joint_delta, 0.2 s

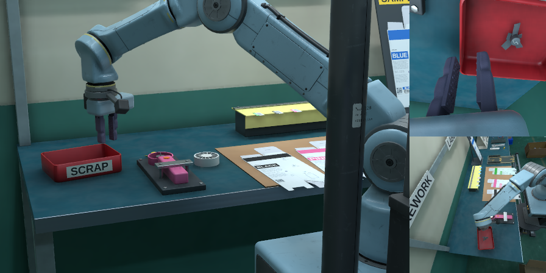R joints -36 50 6 64 -27 78 -9, 567 405 69, 1 0 -100, -49 87 0, 22. Torso joints 415. Camera -804 646 434, 91 -32 -26, -33 -94 -1

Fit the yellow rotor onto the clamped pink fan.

R548466504578516447480500
